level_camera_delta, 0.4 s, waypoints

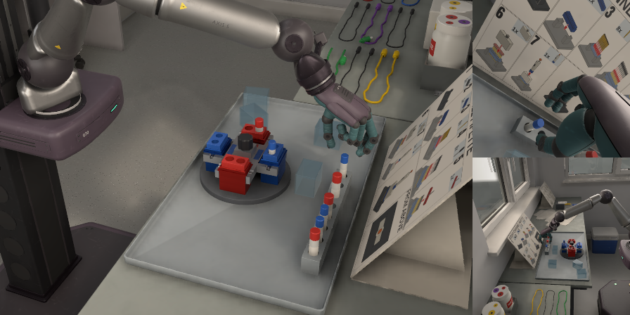R 207 665 977, 0 100 0, 94 0 -35, 42, tips 15 18 124, 24 75 125, 7 75 126, -10 40 66, -21 39 60. Base. Camera 778, 0 58 82, 100 1 0

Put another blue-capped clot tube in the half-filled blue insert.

R500525500500500500485t500507500i500490500m500490500r500500500l500500500 B500500500
